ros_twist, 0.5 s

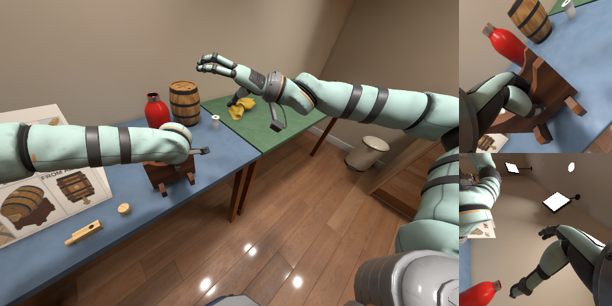R 540 -166 347, 66 58 -47, -1 64 77, 81, tips 13 -21 98, 18 99 98, 3 100 99. L 566 -41 86, 0 1 -100, -99 -15 0, 11, tips 12 -27 104, 17 -50 104, 3 -51 104. Base. Head -24 32. Camera 193 -38 489, 64 -34 -69, -40 -91 9

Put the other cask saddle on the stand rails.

right_twist: {linear: {x: 0.000, y: 0.000, z: 0.000}, angular: {x: 0.00, y: 0.00, z: 0.00}}
right_gripper: {position: 0.080}
right_thumb: {thumb_x: 0.000, thumb_y: 0.000, thumb_z: 0.000}
right_index: {index_x: 0.000, index_y: 0.000, index_z: 0.000}
right_middle: {middle_x: 0.000, middle_y: 0.000, middle_z: 0.000}
left_twist: {linear: {x: -0.001, y: 0.000, z: -0.032}, angular: {x: 0.00, y: 0.00, z: 0.00}}
left_gripper: {position: 0.000}
left_thumb: {thumb_x: 0.000, thumb_y: 0.000, thumb_z: 0.000}
left_index: {index_x: 0.000, index_y: 0.000, index_z: 0.000}
left_middle: {middle_x: 0.000, middle_y: 0.000, middle_z: 0.000}
cmd_vel: {linear: {x: 0.000, y: 0.000}, angular: {z: 0.000}}
head: {pan: 0.00, tilt: 0.00}
